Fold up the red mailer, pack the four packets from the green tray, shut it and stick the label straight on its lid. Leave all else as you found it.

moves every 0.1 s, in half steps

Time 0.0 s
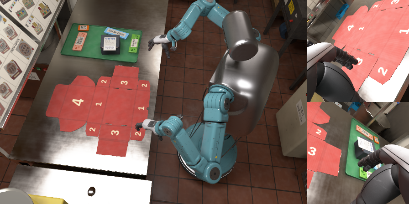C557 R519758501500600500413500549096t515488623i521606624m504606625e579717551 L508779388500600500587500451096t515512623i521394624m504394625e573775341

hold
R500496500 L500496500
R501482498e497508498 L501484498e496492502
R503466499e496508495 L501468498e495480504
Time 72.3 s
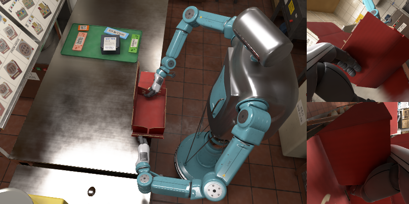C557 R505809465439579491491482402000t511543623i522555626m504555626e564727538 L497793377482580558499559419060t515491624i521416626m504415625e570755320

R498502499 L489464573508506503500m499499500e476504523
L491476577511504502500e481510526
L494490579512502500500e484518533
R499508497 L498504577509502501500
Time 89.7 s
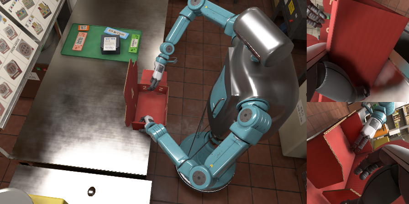C557 R510790472462591486490481402057t515510624i521583625m504583625e569711546 L497809410447585505492501400011t514466624i521441625m504441625e561755328

R508450514493494477500 L499540490
R498486503 L498534492
R494502498499500497500 L499518494
R496502500 L498510496
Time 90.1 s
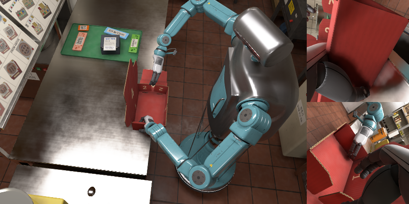C557 R512784474472594483490479403060t515509624i521584625m504584625e571709548 L497809410448585504492500400011t514466624i521441625m504441625e561755329

L498510496
hold
hold
hold
hold
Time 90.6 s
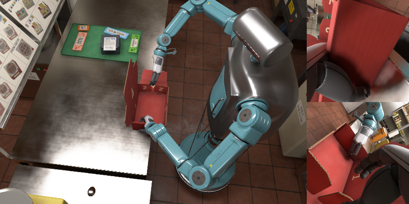C557 R512784474472594483490479403060t515509624i521584625m504584625e571709548 L497809410447585504492500400011t515467624i521441625m504441625e561755328

R519506545492508495500 L500510496
R539510591485514490500 L500510496501502503500t500499500
R551510613481518488500 L502508497t500501500m500499500
R551510610480516487500 L503508495t500502500i500499500
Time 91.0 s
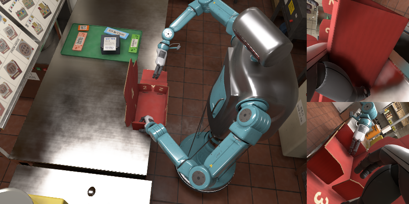C557 R519785489476594477480472406060t515509624i521584625m504584625e586714557 L497809410447585504492500400012t515467624i521440625m504441625e561755328

R549512609480516487500 L504508493t500502500i500498500m500498500
R549512612481518488500 L503506495501502503500t500503500i500497500m500497500
R551512613481518488500 L503494499503502499500t500505500i500494500m500494500
R548510604481516488500 L502476501506502494500t501511500i500488500m500489500e492482490
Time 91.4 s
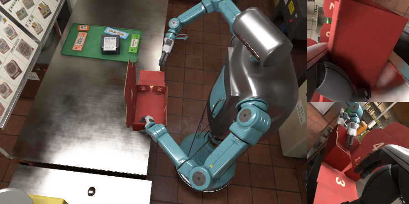C557 R530787512480592466466461415060t515509624i521584625m504584625e604716562 L498808409448585505491500400020t515471624i521436625m504437625e561755327

R528506563488510492500 L501442503505502482500t501518499i500482499m500485500
R509502523 L501414506500502469500t501518498i500482498m500487500
L504402517498502463500t500514498i500486498
R498502499 L507406533496500462500t500502500i500494499
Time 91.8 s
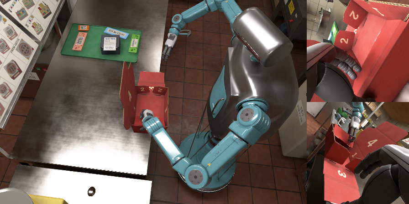C557 R534788520482590462461457418060t515509624i521584625m504584625e608716562 L499793411465593507490503401057t516490623i521416624m504422625e554747328

L509444567493500474500t499496501i500503501
L507492593493500488500i500507501m500499500
L502546575i500506501
L494586539t501496501
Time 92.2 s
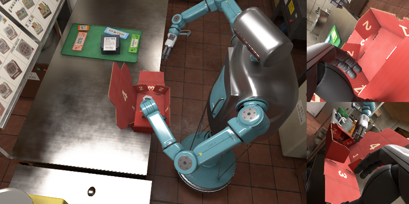C557 R534788520482591462461458418060t515509624i521584625m504584625e607716562 L501788427476597503491501400052t514487624i521419625m504421625e545746341

L490614508499500502500t501498501
L488642492
R487504501 L485504505504500498500t505500502i500499500m500499500
L489504502t505499502
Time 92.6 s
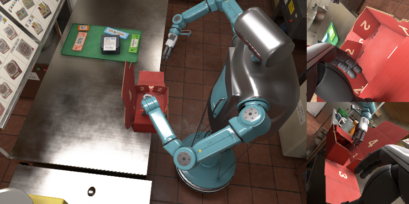C557 R534788520482591462461458418060t515509624i521584625m504584625e607716562 L500790429475597499492497400051t514486624i521420625m504420625e544747345

hold
R503498499
L500510496504502500500t502500500
hold
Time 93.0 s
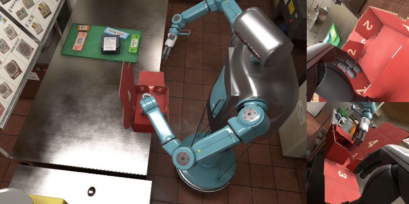C557 R534787520482591462461458418060t515509624i521584625m504584625e607716562 L499789430475597501492499400052t515486625i521419625m504420625e544747345

R490498479504498505500t500508500i500494500m500495500
R474492441511492512500t500513500i500488500m500489500 Lt502501500
R460488410516488515500t500513500i500488500m500488500
R455488403517486518500t500511500i500488500m500488500
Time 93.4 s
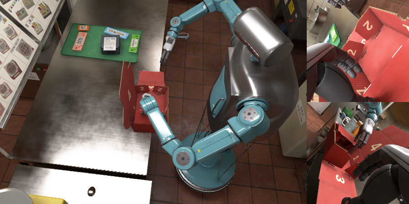C557 R529786510477592467468461414040t515519624i521575625m504575625e604716562 L499789430475597502491500400052t515486625i521419625m504420625e544747345

R457486404517486518500t500509500i500488500m500488500
R457486404517486518500t500508500i500488500m500488500e437496484
R457486404519486519500t500509500i500495500m500495500
R457488404519486519500t500502500i500496500m500495500
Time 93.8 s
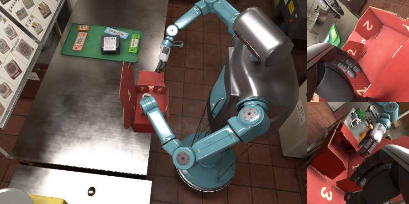C557 R519783490468592477482470406018t515529624i521562625m504562625e591716558 L499789430475597502491500400052t515487625i521419625m504420625e544747345

R459492408516488520500t500503500i500498500
R459498415516490520500t500499500i500499500m500499500e414472457
R466514434513494520500t501507498i500495498m500498499e424474456
R471538463511498524500t500501500i500499500m500499500e448488467
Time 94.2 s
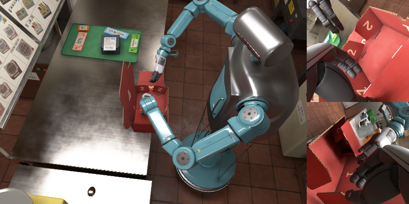C557 R511783472456588484493479402013t515532624i521560625m504561625e574711550 L499789430475597502491500400052t515486625i521419625m504420625e544747345

R478558486508502524500t500503499i500497499m500498499 Lt502501500
R483564494506504525500t501508498i499494499m500497499
R483560496505504522500t502517495i499489496m500494498e474524474
R487552499503504518500t501514495m500495498
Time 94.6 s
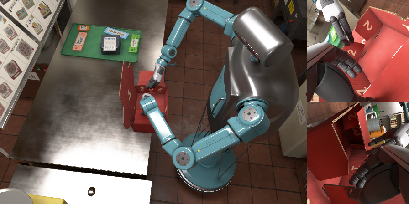C557 R506795470441580489494483402001t516540622i520554624m504557624e567714544 L499789430475597502491500400052t515487624i521419625m504420625e544747345

R490546501502504515500t499494503i501507502m500503502
R490550501500504514500t500491503i501508502 Lt503501500
R490542501501502510500t501490504i501509503m500504502
R494518501t500495501i500503501m500502500 Lt505498500
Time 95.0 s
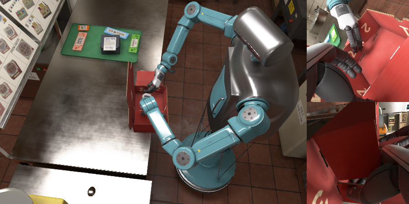C557 R503804470433574491494482402012t515534625i521561626m504560626e566722541 L499789430475597502491500400055t514489624i521419625m504420625e544747345

R499502502501500503500t500499500i500499500m500500499
Rt500502499
Rm500499500 Lt505497500
R500502500t500504500i500496500m500498500
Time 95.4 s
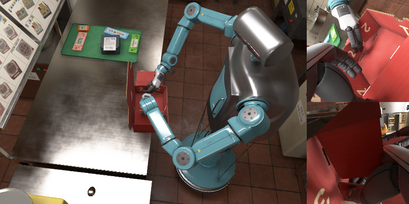C557 R503804470432573491494483402011t515533624i521560626m504560625e566723541 L499789430475597502491499400055t514489624i521419625m504420625e544747345

R499502497500498500500t500505500i500494500m500496500
R499502494500496500500i500494500m500495500 Lt505496501
R497502493500496500500t500505500i500493500m500495500
R497502493501496498500t500505500m500495500 Lt505495501
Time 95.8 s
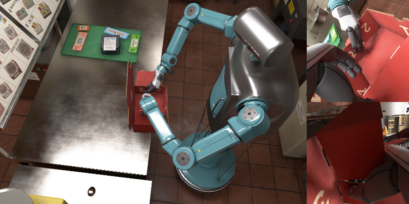C557 R503805469432573490496483402001t515538625i521553626m504555626e566724541 L499789430474597502491499400054t514488624i521419625m504420625e544747345

R498500492501494498500t500502499i500498499m500500499
R497502493500494500500t501505498i499496498m500499499 Lt506495500
R496510495498496499500t501509496i499494497m500498498
R498516496499498497500t501512496i499496497 Lt506495500
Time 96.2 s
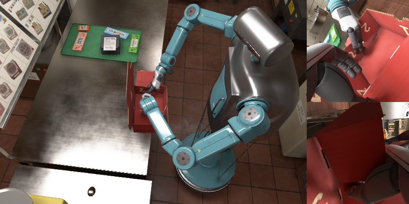C557 R503805468433573487500482402000t514537624i521550625m504554624e566725540 L499789430474597502491499400053t515488625i521419625m504420625e544747345

R498520499500500496500t502511496
R498526499500500496500
R499530502500500496500i500493497m500497499
R501532503t503506499i500491497
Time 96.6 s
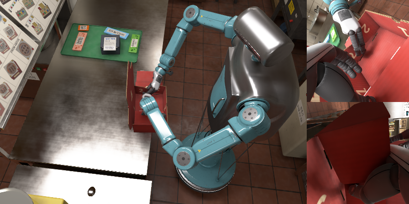C557 R503807467435575487499482402000t514542623i521554626m504555625e565726539 L500790430475597502491499400051t518485625i521419625m504420625e544747345

R502530504502498497500
Lt501499500
Rt502507497i499492497m500498499
Lt499501500
